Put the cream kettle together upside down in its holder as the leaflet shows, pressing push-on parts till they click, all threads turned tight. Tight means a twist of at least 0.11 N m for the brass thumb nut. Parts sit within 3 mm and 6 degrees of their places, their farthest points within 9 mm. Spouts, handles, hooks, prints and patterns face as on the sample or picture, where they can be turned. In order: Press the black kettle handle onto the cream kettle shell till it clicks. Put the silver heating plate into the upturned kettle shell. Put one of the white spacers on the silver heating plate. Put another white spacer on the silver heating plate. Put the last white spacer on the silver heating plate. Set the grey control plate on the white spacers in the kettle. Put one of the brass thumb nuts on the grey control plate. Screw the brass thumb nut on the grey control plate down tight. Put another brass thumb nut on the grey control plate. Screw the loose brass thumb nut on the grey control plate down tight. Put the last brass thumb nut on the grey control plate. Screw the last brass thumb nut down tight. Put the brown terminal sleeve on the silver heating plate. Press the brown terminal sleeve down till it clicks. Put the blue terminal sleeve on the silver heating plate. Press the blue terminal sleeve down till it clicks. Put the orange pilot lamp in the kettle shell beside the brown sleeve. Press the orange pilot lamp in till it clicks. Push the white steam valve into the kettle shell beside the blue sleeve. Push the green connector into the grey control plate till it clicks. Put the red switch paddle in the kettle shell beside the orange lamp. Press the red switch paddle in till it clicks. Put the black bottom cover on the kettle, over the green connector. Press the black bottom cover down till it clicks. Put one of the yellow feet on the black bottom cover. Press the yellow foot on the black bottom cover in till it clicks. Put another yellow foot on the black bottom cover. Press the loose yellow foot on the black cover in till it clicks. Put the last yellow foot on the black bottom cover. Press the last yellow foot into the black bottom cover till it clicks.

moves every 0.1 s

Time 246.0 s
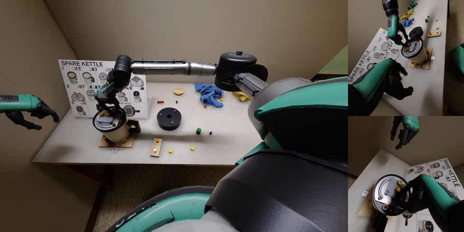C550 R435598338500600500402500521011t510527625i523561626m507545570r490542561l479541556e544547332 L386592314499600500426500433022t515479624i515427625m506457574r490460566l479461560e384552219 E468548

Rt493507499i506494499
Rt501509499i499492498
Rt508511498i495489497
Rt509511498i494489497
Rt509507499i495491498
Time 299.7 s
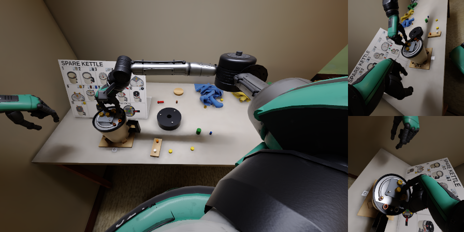C550 R435598338500600500402500521007t504530625i528559625m507545567r490541561l479540554e544548332 L386592314499600500426500433022t515479624i515427625m506457574r490460566l479461560e384552219 E468548

Rt499508500i502493500m500500502l500500501
Rt505511499i496490498r500500501
Rt509512498i493488496l501500501
Rt511508499i494491497r500500501
hold
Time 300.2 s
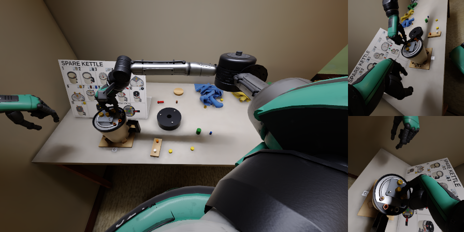C550 R435598338500600500402500521000t506536625i526554626m507545569r490541562l479540556e544548332 L386592314499600500426500433022t515479624i515427625m506457574r490460566l479461560e384552220 E468548

Rt509506499i496493497
Rt508507498i495493497
Rt508508497i495493496m500500501r500500501
Rt509508497i495493497
Rt509509497i496493497
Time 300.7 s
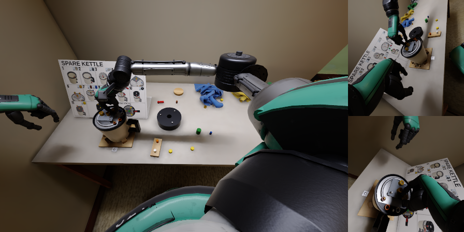C550 R435598338499600500402499521001t513534624i520554625m507545570r490541563l479540556e544548332 L386592314499600500426500433022t515479624i515427625m506457574r490460566l479461560e384552220 E468548

Rt509510497i497493497l500500501
Rt504508497
Rt499494501i498507502
Rt499491501i498511502
Rt498490501i498511502
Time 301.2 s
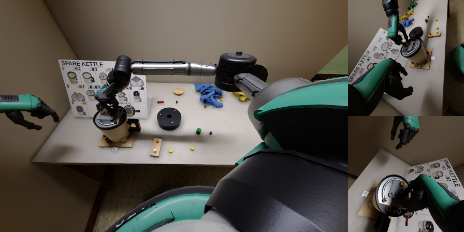C550 R435598338499600500402499521005t517531624i517557625m507545570r490541563l479540557e544548333 L386592314499600500426500433022t515479624i515427625m506457574r490460566l479461560e384552220 E468548

Rt496494500i502509501
Rt491499500i508502500
Rt487504500i512497500
Rt488507500i511494500
Rt495508500i505493500
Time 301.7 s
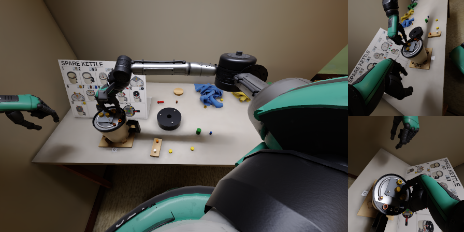C550 R435598338500600500402500521006t503531625i529558626m507545570r490541563l479540557e544548332 L386592314499600500426500433022t515479624i515427625m506457574r490460566l479461560e384552219 E468548

Rt503509499i498491498
Rt508512499i493489497
Rt511509499
hold
Ri496493497
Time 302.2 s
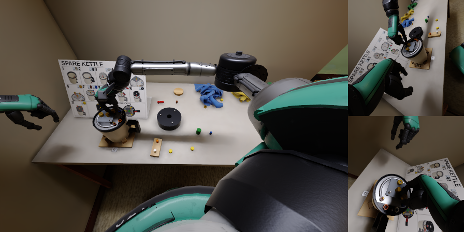C550 R435598338500600500402500521000t508535625i525554626m507545570r490541563l479540557e544548333 L386592314499600500426500433022t515479624i515427625m506457574r490460566l479461560e384552220 E468548

Rt508507498
Rt508508497i495493496
Rt509508497
Rt509509497i496493497
Rt509510497i497493497
Ri497493497
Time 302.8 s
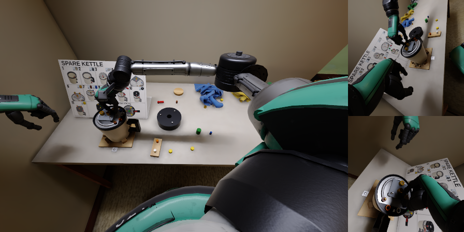C550 R435598338500600500402500521000t516536624i519553624m507545570r490541563l479540557e544548332 L386592314499600500426500433022t515479624i515427625m506457574r490460566l479461560e384552220 E468548

Rt500496500i497506501
Rt498492501i497509502
Rt498490501i498511502
Rt497493500i500508501
Rt493497500i506504501
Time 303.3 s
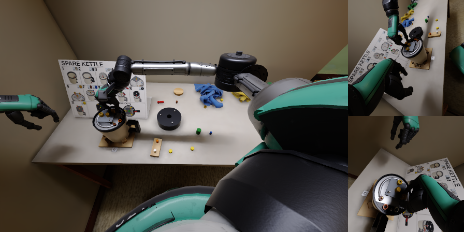C550 R435598338500600500402500521011t516528624i516562625m507545570r490541563l479540557e544548332 L386592314499600500426500433022t515479624i515427625m506457574r490460566l479461560e384552219 E468548

Rt488502500i511498500
Rt487506500i512494500
Rt492508500i507493500
Rt500509500i501492499
Rt507511499i495490498
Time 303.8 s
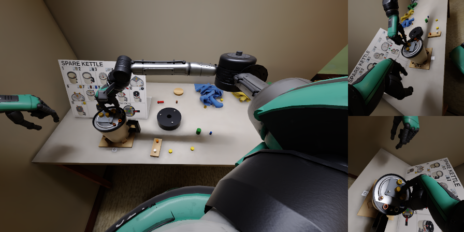C550 R435598338500600500402500521003t501533625i529556626m507545570r490541563l479540557e544548332 L386592314499600500426500433022t515479624i515427625m506457574r490460566l479461560e384552220 E468548

Rt510513498i493488496
Rt511509499i494491497
hold
Ri497493497
hold
Rt508507498
hold
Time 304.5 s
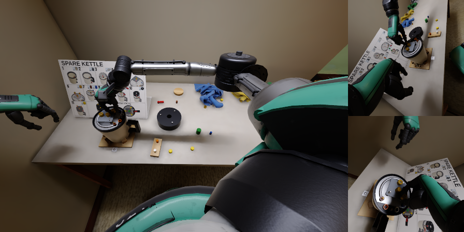C550 R435598338500600500402500521000t506535625i525555626m507545570r490541563l479540557e544548332 L386592314499600500426500433022t515479624i515427625m506457574r490460566l479461560e384552220 E468548

Rt508507498
Ri497493497
hold
Rt504508498
Rt499502499i501499499
Rt496497500i504504500
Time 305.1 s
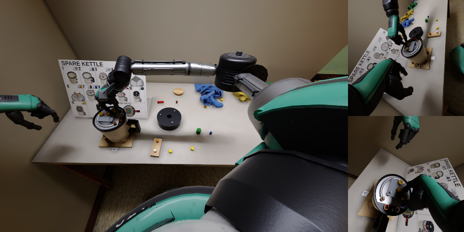C550 R435598338500600500402500521001t508534624i524555625m507545570r490541563l479540557e544548332 L386592314499600500426500433022t515479624i515427625m506457574r490460566l479461560e384552220 E468548

Rt497496500i503505500
Rt500495500i499506500
Rt505495500i494505501
Rt508496500i491504501
Rt499500500i501500500
